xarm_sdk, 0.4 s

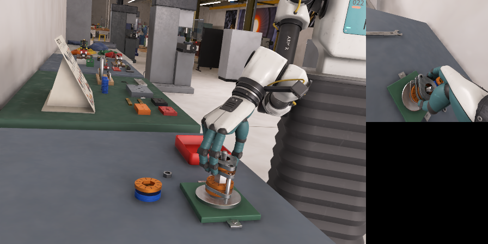R 510 -314 87, -1 0 -100, 79 -61 -1, 51, tips 15 14 124, 24 80 125, 6 80 125, -10 43 56, -22 41 51. Base. Camera 1173 -292 333, -95 -17 -25, -20 97 11
arm.set_servo_cartesian([510.4, -314.5, 87.3, -179.2, 0.4, 52.2])
arm.set_gripper_position(450)
arm.move_thumb(14.5, 14.1, 124.3)
arm.move_index(23.8, 80.1, 125.2)
arm.move_middle(5.7, 79.8, 125.1)
arm.move_ring(-10.2, 42.7, 56.1)
arm.move_little(-21.7, 41.3, 50.9)
base.move(0.0, 0.0, 0.0)

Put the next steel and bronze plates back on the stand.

arm.set_servo_cartesian([510.2, -314.2, 77.8, -179.3, 0.4, 52.2])
arm.set_gripper_position(322)
arm.move_thumb(16.1, 43.0, 117.5)
arm.move_index(22.5, 65.7, 123.1)
arm.move_middle(5.5, 64.3, 121.1)
arm.move_ring(-10.5, 42.2, 55.8)
arm.move_little(-21.3, 41.3, 50.9)
